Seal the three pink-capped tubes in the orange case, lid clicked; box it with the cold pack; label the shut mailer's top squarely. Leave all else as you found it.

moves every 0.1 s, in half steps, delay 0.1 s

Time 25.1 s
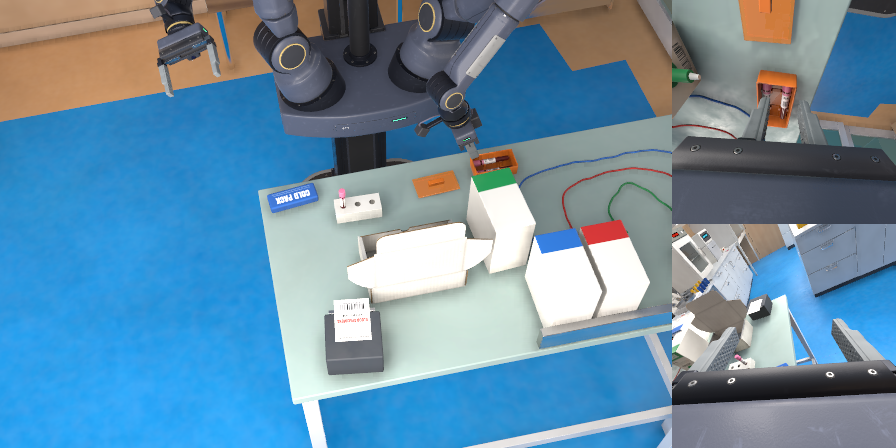C556 R401836575523528407407534488110e443764627 L557896569529596503478503597032e587785595

L390484464480482543500
L390484464482482543500
L390482464482480543500
L392482464480480543500
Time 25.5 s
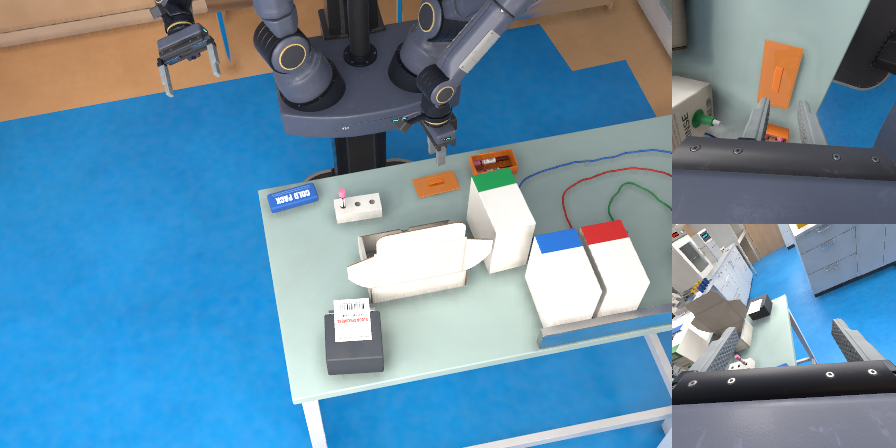C556 R401836575523528407407534488110e443764627 L534893562500600492463508593032e586784596

L392480464480482543500
L392480464480482543500
L400482466482482541500
L410482469482484537500e455492479
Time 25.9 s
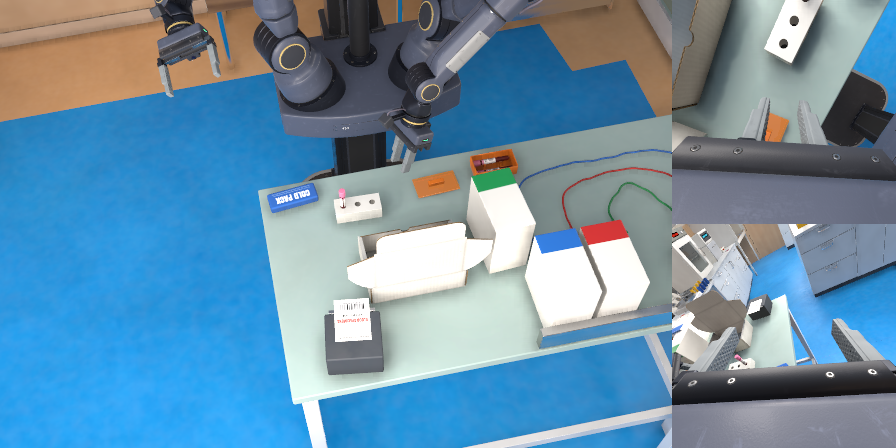C556 R401836575523528407407534488110e443764627 L512889554473593476448507585032e582784592

L417482473484486533500e461500474
L425486478486488529500e490526457
L429486478486490529500e517558439
L447486481489492523500e525560445
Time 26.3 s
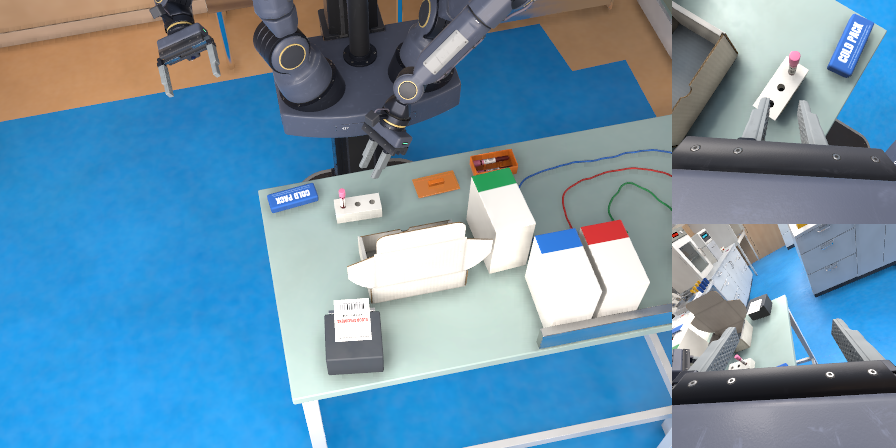C556 R401836575523528407407534488110e443764627 L494886548456582462439503579032e575785586

L472488490493494514500e516534471
hold
hold
hold
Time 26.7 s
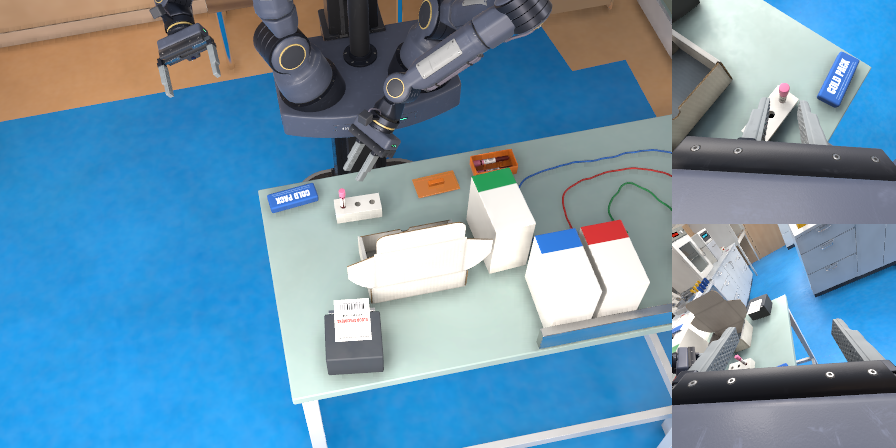C556 R401836575523528407407534488110e443764627 L487884545449574456435500576032e578793579

hold
L490518491
L481534483
L475540481
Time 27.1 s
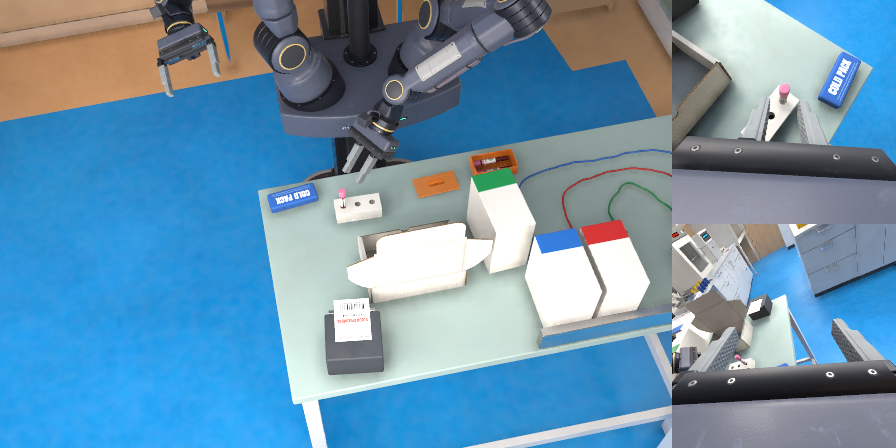C556 R401836575523528407407534488110e443764627 L485886544449574456435500576032e578794577

L477534481
L477532483
L481528485
L490516491
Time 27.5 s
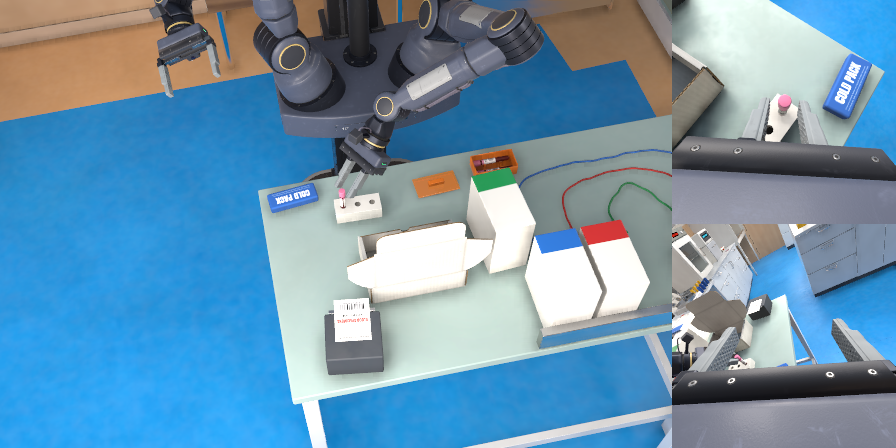C556 R401836575523529407407534488110e443764627 L480894539449574456435500576032e574804568

hold
hold
L500498504500500500477
hold
hold
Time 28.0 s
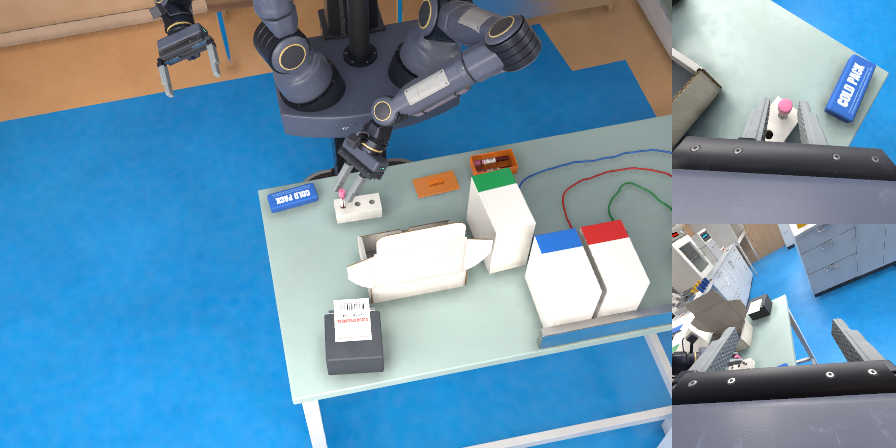C556 R401836575523528407407534488110e443764627 L480895539449574456435500576032e573806566

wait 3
L502500502500500500494
hold
L502500502500500500504
hold
hold
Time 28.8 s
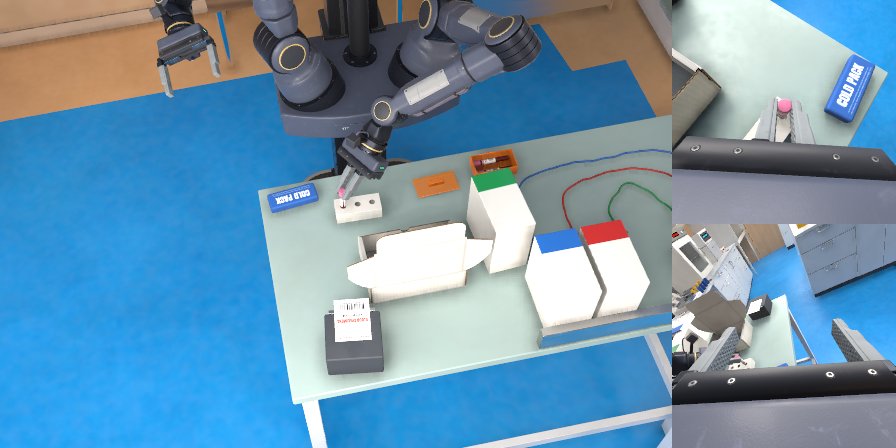C556 R401836575523528407407534488110e443764627 L480895539449574456435500576014e573806566

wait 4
L502464502
L504432502
L518424509504504494500
L537442514507506486500e493410584
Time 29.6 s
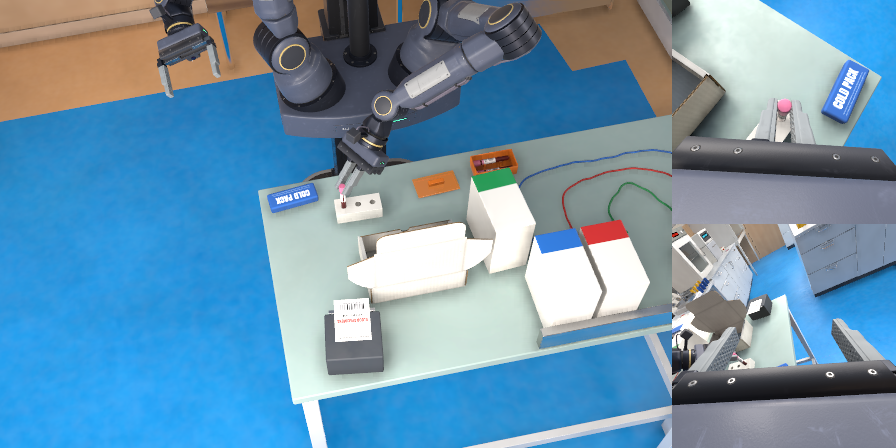C556 R401836575523529407407534488110e443764627 L480889539449574456435500576014e572798571

L561464519509510478500e518444567
L579490528514512473500e544480544
L592502535516514467500e556500533
L606508540518516463500e558506533
